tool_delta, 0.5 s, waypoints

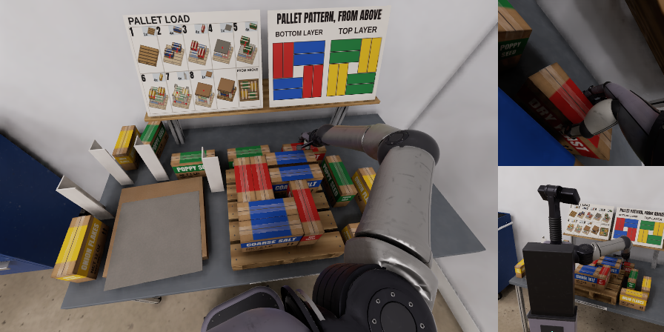R 230 633 569, 0 100 0, -12 0 99, 52, tips 13 7 105, 17 71 106, 4 72 105, -10 71 102. Base. Head -23 53. Camera 730, 0 80 60, 100 0 0

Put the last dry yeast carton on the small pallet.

R499501411500500500484t503540489i500477496m500487498r501494499 B500500500
